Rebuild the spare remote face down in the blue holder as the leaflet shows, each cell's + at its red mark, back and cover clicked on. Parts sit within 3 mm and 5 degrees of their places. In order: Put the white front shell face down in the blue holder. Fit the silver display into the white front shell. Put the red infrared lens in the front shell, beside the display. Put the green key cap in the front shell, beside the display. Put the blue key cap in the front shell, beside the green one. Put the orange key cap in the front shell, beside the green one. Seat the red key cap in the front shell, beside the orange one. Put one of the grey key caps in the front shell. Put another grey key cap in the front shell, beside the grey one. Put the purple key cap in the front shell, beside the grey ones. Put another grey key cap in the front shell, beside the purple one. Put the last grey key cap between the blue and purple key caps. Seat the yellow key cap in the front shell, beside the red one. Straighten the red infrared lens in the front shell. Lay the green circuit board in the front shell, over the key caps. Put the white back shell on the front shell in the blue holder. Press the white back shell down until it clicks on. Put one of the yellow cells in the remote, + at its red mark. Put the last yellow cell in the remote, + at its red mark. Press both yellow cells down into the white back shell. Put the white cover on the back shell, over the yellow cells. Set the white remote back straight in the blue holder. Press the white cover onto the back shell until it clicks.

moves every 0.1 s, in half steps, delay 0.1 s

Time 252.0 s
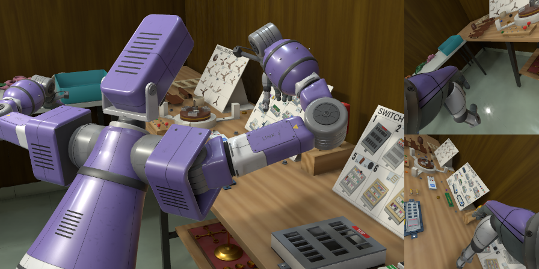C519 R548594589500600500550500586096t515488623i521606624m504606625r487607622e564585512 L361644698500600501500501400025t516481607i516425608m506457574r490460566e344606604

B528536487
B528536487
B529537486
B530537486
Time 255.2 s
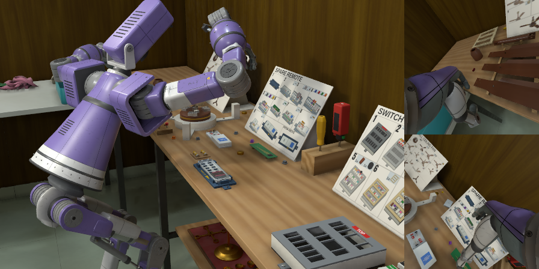C519 R533594708500600500576500565096t515488623i521606624m504606625r487607622e522585630 L393645873500600501466501406025t516481607i516425608m506457574r490460566e345606790

B522528490
B521526490
B519524490
B518523491
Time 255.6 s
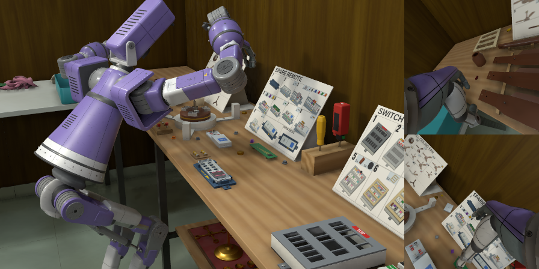C519 R534594719500600500578500562096t515488623i521606624m504606625r487607622e520585640 L399645888500600501464501407025t516481607i516425608m506457574r490460566e348606806

B517522492
B516520493
B514518493
B512516494
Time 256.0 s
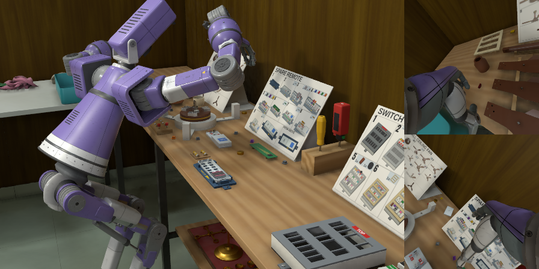C519 R534594727500600500580500560096t515488623i521606624m504606625r487607622e519585649 L403645900500600501461501408025t516481607i516425608m506457574r490460566e351606818

B511514495
B510513496
B509511496
B507509496
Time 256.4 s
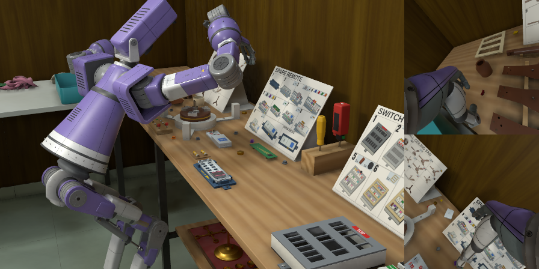C519 R535594733500600500581500559096t515488623i521606624m504606625r487607622e519585654 L406645907500600501460501408025t516481607i516425608m506457574r490460566e352606825

B505507497
B504505498
hold
hold
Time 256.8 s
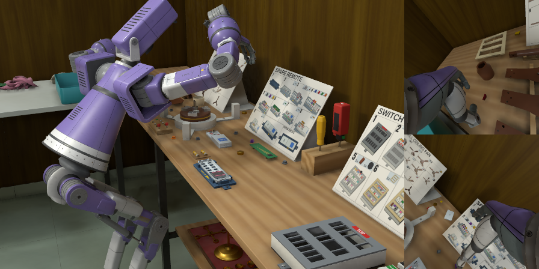C519 R535594735500600500581500559096t515488623i521606624m504606625r487607622e519585656 L408644910500600501459501409025t516481607i516425608m506457574r490460566e353606828

hold
hold
hold
L501502501500498500500i500501500
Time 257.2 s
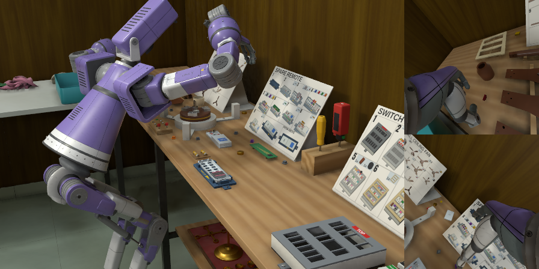C519 R535594735500600500581500559096t515488623i521606624m504606625r487607622e519585656 L408644910500600501459501409025t516481607i516425608m506457574r490460566e353606828

L503510503500488500500t501494500i501506500
L502524506500476500500t502489499i502512500
L505544512500458500500
L506560516499442501500t501493500i501505500
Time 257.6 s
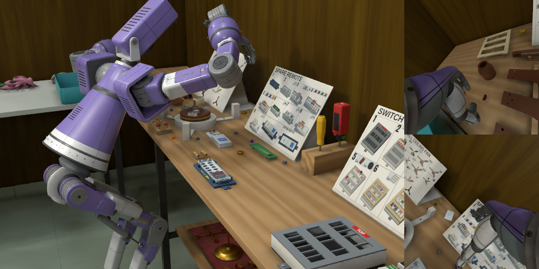C519 R535594735500600500581500559096t515488623i521606624m504606625r487607622e519585656 L408648911500600501471501404014t517474607i518433608m506457574r490460566e355606829

L507566517499434501500t500501500i500502499
L507564517500434500500t499505499i500504498m500500499r500500499
L508552515500446500500t500504500i500501500m500500501r500500501
L504536510500464500500t500497500m500500501r500500501
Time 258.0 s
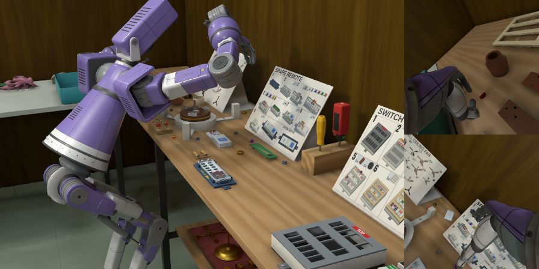C519 R535594735500600500581500559096t515488623i521606624m504606625r487607622e519585656 L410661914500600500515500401011t517474606i518438607m506457573r490460565e365609833

L501518504501482501500t501496501r500500501
L499506501501494501500t500498500
Lt500498499i500503499m500500499r500500499
Lt500498500i499500500m500499500
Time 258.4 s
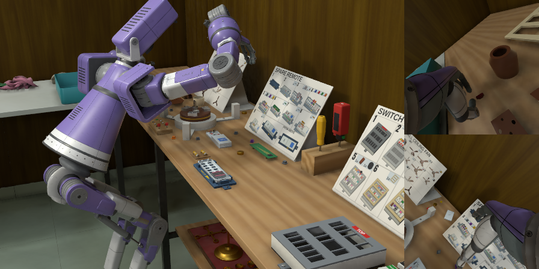C519 R535594735500600500581500559096t515488623i521606624m504606625r487607622e519585656 L410664915500600500527500404007t517470606i518438607m506457574r490460566e367609834

L503500500i500499500
L505508506m500500501
L511520512
L511530512500498500500
L509530510
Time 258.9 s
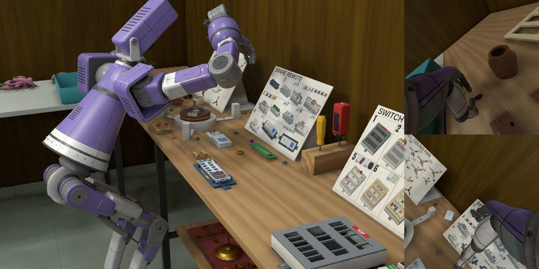C519 R535594735500600500581500559096t515488623i521606624m504606625r487607622e519585656 L412667917500600500527500404007t518469607i518437608m506457575r490460566e370611835

L504524504
L501516501
L500508500
hold
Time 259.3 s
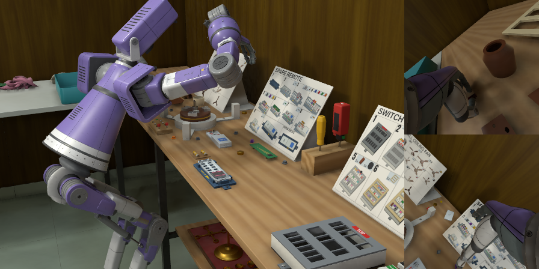C519 R535594735500600500581500559096t515488623i521606624m504606625r487607622e519585656 L412671918500600500528500404007t518469607i518437608m506457575r490460566e372612835

hold
L500500500
Lt500497500i500503500
Lt500495500i500505500
Li500505500
Li501505500
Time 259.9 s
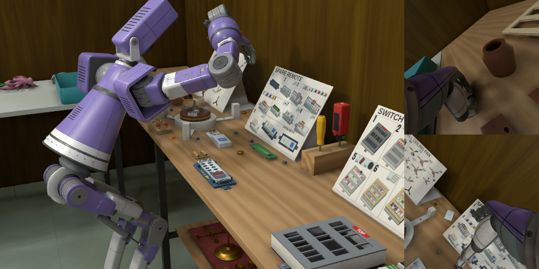C519 R535594735500600500581500559096t515488623i521606624m504606625r487607622e519585656 L412672918500600500528500404002t518465607i518440608m506457575r490460566e372612835

Li501505500
Li501505500
Lt500498500i500505500
Lt500501499i500501499
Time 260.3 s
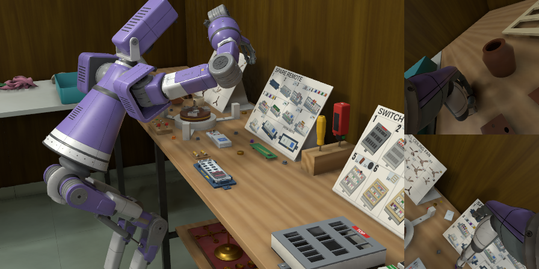C519 R535594735500600500581500559096t515488623i521606624m504606625r487607622e519585656 L412671918500600500528500404000t517464607i519445608m506457575r490460566e372612835

Lt500498497i500502497m500500498r500500499
Lt501495496i501504496m500500497r500500497
Li501505497m500500497
Lt501493497i501505498m500500497r500500497
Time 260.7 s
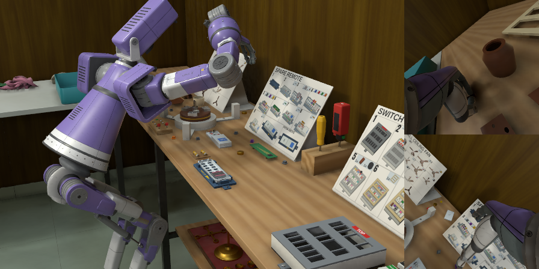C519 R535594735500600500581500559096t515488623i521606624m504606625r487607622e519585656 L412672918500600500528500404000t518465606i519446607m506457572r490460564e372612835

Lm500500497r500500497
Lm500500497
Lm500500497r500500497
hold
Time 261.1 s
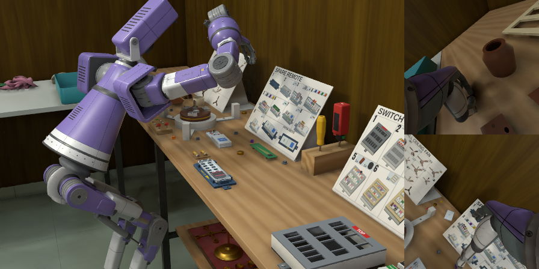C519 R535594735500600500581500559096t515488623i521606624m504606625r487607622e519585656 L412672918500600500528500404000t518464606i519445608m506457568r490460560e372612835

L500498500i501506497m500500497r500499497
L500496500
L500486500m500500497
L501476499r500499499
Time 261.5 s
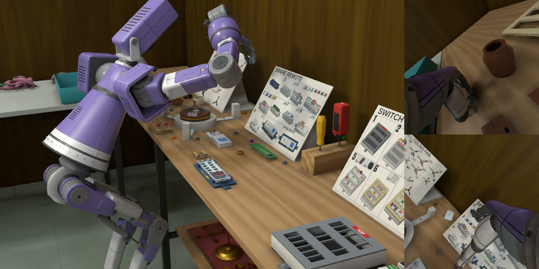C519 R535594735500600500581500559096t515488623i521606624m504606625r487607622e519585656 L412670918500600500528500404000t518465607i519446608m506457565r490459557e372612835

L504460496500502500500
L509444492m500499499r500499499e494478500
L516428485500504500500
L527424479500506500500
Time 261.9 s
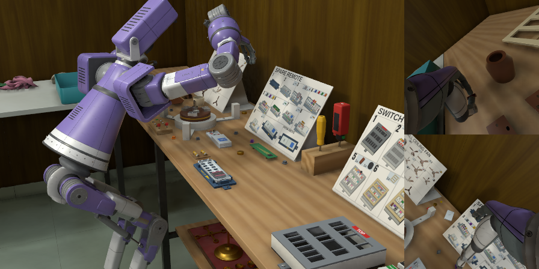C519 R535594735500600500581500559096t515488623i521606624m504606625r487607622e518585656 L414659916500600500526500403000t518465607i519446608m506456563r490458556e370608835

L543432470500506500500
L557446465500506500500
L576464457499508501500
L587482453497508500500
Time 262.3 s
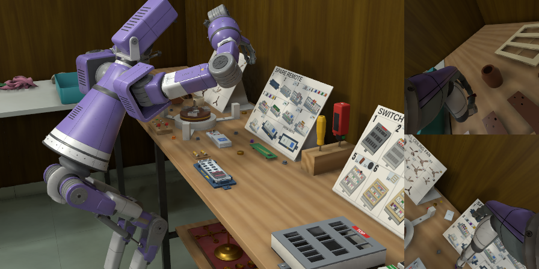C519 R535594735500600500581500559096t515488623i521606624m504606625r487607622e519585656 L425648909500600500521500402000t518465607i519446608m506456563r490458556e373606836

L597494449499508499500e545490511
L599500450500508500500
L599500450500508500500
L601500448500508500500
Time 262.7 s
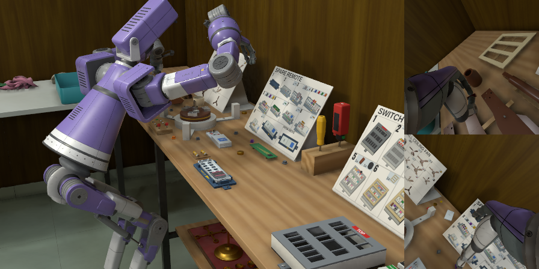C519 R535594735500600500581500559096t515488623i521606624m504606625r487607622e519585656 L446647898500600500516500401000t518465607i519446608m506456563r490458556e382604837

L601500448499508501500
L601500448499508501500
L598500448499508499500
L595500448499508499500e570494494
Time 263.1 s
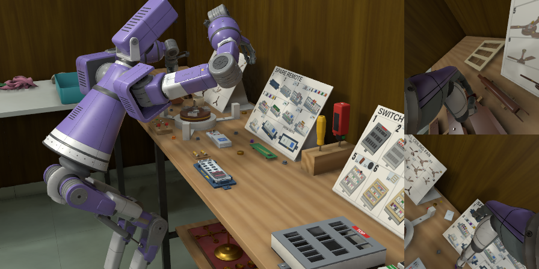C519 R535594735500600500581500559096t515488623i521606624m504606625r487607622e519585656 L466647888500600500510500401000t518465607i519446608m506456563r490458556e397605838

L593500442500508500500e570490492
L585498436500508500500
L575500425500508500500
L567496419501508499500
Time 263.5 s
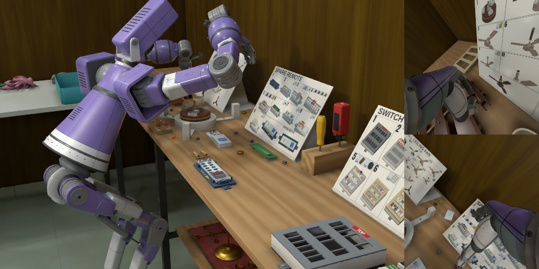C519 R535594735500600500581500559096t515488623i521606624m504606625r487607622e519585656 L484647874500600499505499400000t518465607i519446608m506456563r490458556e410604836

L562498410500510500500
L558498406500510500500e543496486
L554498404500508500500e546490483
L554496401500508500500e551492479
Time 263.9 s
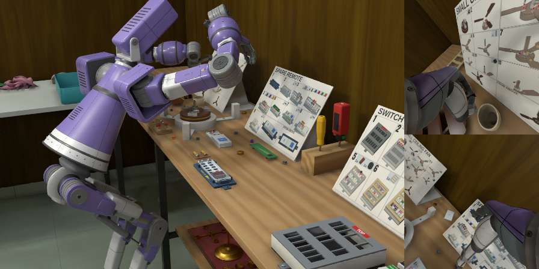C519 R535594735500600500581500559096t515488623i521606624m504606625r487607622e519585656 L496646855500600500498500400000t518465607i519446608m506456563r490458556e420603833

L553496403499510501500e554496476
L554496404497510500500e554498474
L554498401500508500500e562498467
L554496401500508500500e565498462
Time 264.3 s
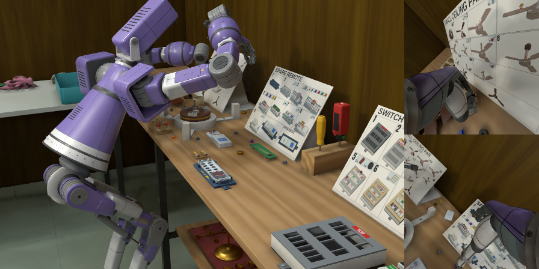C519 R535594735500600500581500559096t515488623i521606624m504606625r487607622e519585656 L507645834500600500492500400000t518465607i519446608m506456563r490458556e431602827

L554496404500510500500e562496459
L552496408500510500500e559496456
L546498419500508500500e551496458
L535498434499506499500
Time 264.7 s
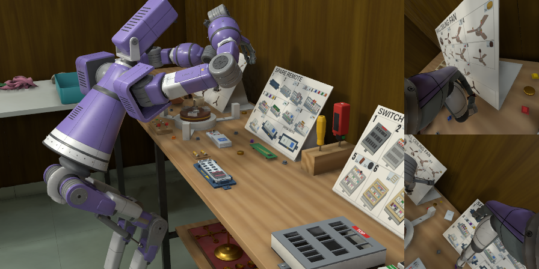C519 R535594735500600500581500559096t515488623i521606624m504606625r487607622e519585656 L518645815500600500485500401000t518465607i519446608m506456563r490458556e444602818

L526498453
L516498470500502500500
L508500485
hold
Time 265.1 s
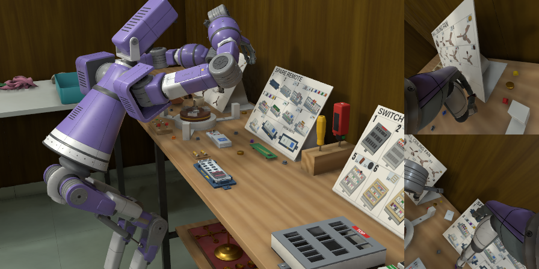C519 R535594735500600500581500559096t515488623i521606624m504606625r487607622e519585656 L521644808500600500484500401000t518465607i519446608m506456563r490458556e448602813

hold
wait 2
B499498501
B497496501
B495494502
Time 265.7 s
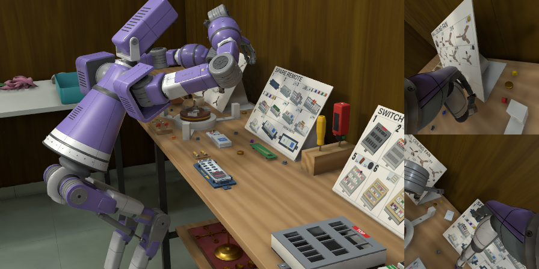C519 R535594735500600500581500559096t515488623i521606624m504606625r487607622e519585655 L521645808500600500484500401000t518465607i519446608m506456563r490458556e448602813

B494493503
B493491504
B491489504
B490486505
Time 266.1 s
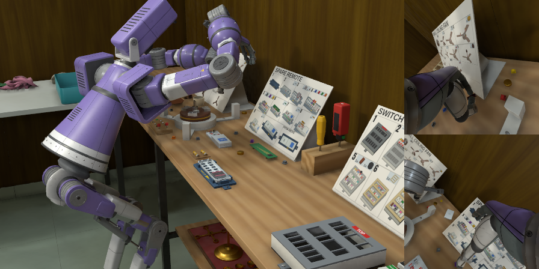C519 R535594732500600500580500559096t515488623i521606624m504606625r487607622e519585652 L520645805500600500485500401000t518465607i519446608m506456563r490458556e447602809

B488484505
B487483506
B485482507
B485480508
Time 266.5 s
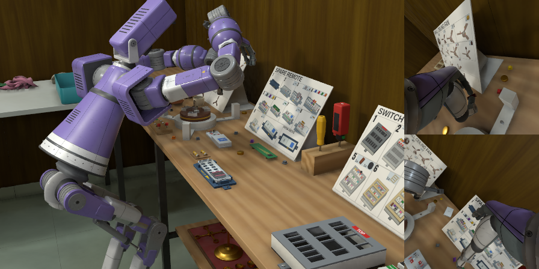C519 R534594725500600500579500561096t515488623i521606624m504606625r487607622e520585645 L519645798500600500486500401000t518465607i519446608m506456563r490458556e445602801

B483478508
L501500499 B482476509
B480474509
B479472510
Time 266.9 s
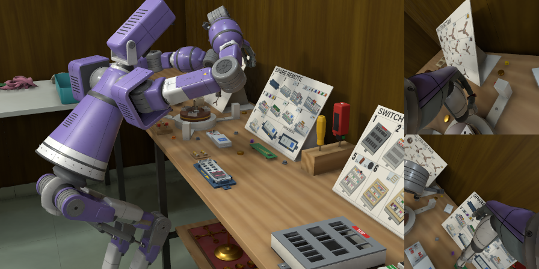C519 R534594717500600500578500563096t515488623i521606624m504606625r487607622e521585636 L516645789500600500489500401000t518465607i519446608m506456563r490458556e442602789

B478471511
B477470511
B476468512
B476468512
